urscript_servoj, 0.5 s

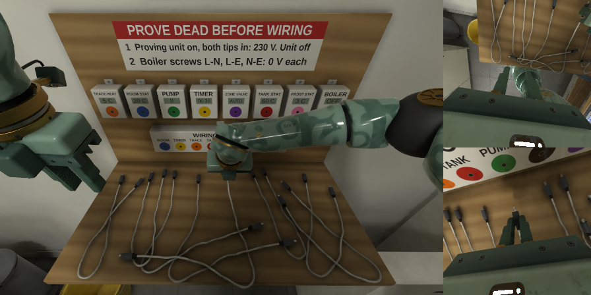R joints 104 13 -110 93 -133 80 -114, 542 -19 173, 42 1 -91, 0 -100 -1, 12. L joints 139 57 -105 133 148 -105 101, 344 214 364, 13 -3 -99, -9 -100 2, 32. Torso joints 345. Base. Head 0 39. Camera 149 0 592, 78 0 -63, 0 -100 0
servoj([1.8125, 0.2196, -1.9281, 1.6313, -2.3208, 1.3886, -1.9904]) # right
rq_move(227) # right
servoj([2.4340, 0.9961, -1.8297, 2.3167, 2.5801, -1.8399, 1.7663]) # left
rq_move(182) # left
set_torso([0.345])
set_base([0.000, 0.000, 0.0000])
set_head([-0.0012, 0.6808])

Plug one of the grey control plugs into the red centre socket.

servoj([1.8455, 0.0523, -1.8770, 1.3609, -2.1920, 1.4219, -2.1463]) # right
rq_move(255) # right
servoj([2.4342, 0.9944, -1.8294, 2.3168, 2.5801, -1.8393, 1.7674]) # left
set_base([0.000, 0.000, -0.0001])
set_head([0.0011, 0.6798])
